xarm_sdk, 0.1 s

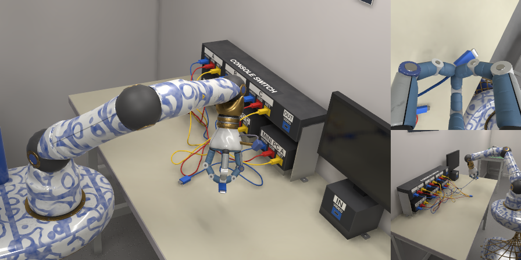R 452 -212 122, -25 -39 -89, -97 9 23, 1, tips 0 -9 132, 7 3 129, -7 5 133. Base. Camera -123 -1023 909, 43 73 -53, 88 -47 7
arm.set_servo_cartesian([452.1, -211.6, 121.7, 165.5, -23.7, -89.3])
arm.set_gripper_position(4)
arm.move_thumb(0.0, -9.0, 132.4)
arm.move_index(6.7, 3.2, 128.9)
arm.move_middle(-6.8, 5.2, 133.2)
base.move(0.0, 0.0, 0.0)

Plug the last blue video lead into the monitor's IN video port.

arm.set_servo_cartesian([437.8, -257.2, 131.0, 168.0, -19.6, -98.2])
arm.set_gripper_position(0)
arm.move_thumb(0.0, -2.4, 127.7)
arm.move_index(2.5, 1.1, 126.2)
arm.move_middle(3.3, -1.9, 124.8)
base.move(0.1, 0.2, 0.0)
